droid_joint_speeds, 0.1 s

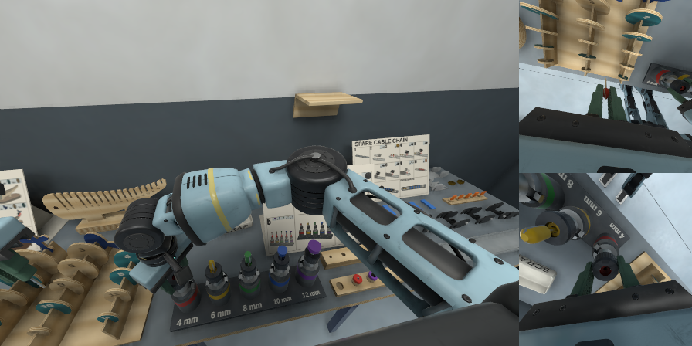R joints 101 -12 -101 84 93 -79 40, 332 148 148, 1 0 -100, -83 56 0, 41. L joints 120 80 -98 124 99 -99 43, 329 387 274, 0 1 -100, -1 -100 -1, 10. Torso joints 514. Base. Head -10 35. Camera 104 -16 605, 80 -15 -58, -18 -98 0

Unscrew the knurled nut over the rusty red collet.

[-0.07, 0.02, 0.08, 0.01, -0.08, -0.08, -2.07, 0.99, 0.00, 0.00, 0.00, 0.00, 0.00, 0.00, 0.00, 1.00, 0.000, 0.000, 0.000, 0.00, 0.00, 0.00]
